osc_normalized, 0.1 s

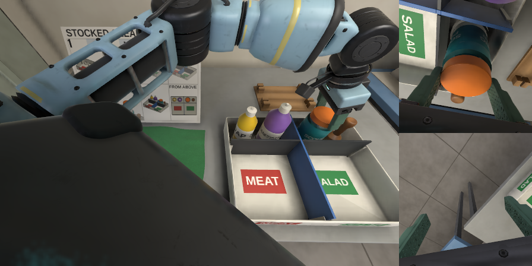R 407 -433 1086, 0 0 -100, 0 100 0, 110. L 624 -34 959, 22 -26 -94, 77 63 0, 66. Base. Head 40 54. Camera 177 47 1278, 44 38 -81, 65 -76 0

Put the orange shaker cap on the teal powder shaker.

[0.000, 0.000, 0.000, 0.000, 0.000, 0.000, -1.00, 0.001, 0.000, -0.017, 0.000, 0.000, 0.000, -0.03, 0.000, 0.000, 0.000, 0.000, 0.000]
